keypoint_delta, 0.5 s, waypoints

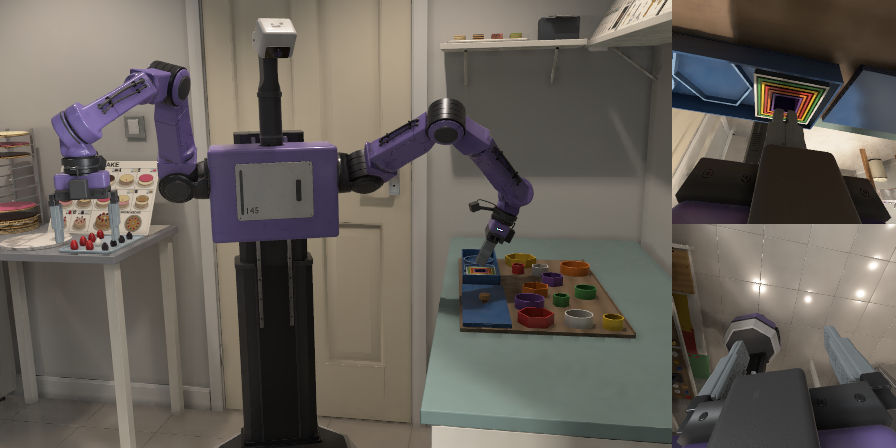R -492 279 1302, 0 100 0, -99 0 -14, 94. L 395 493 1846, -41 91 7, -17 0 -99, 4. Camera 1344, 0 20 98, 100 2 0

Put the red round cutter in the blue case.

R499500500501501500501501500 L573486580594522444606521521
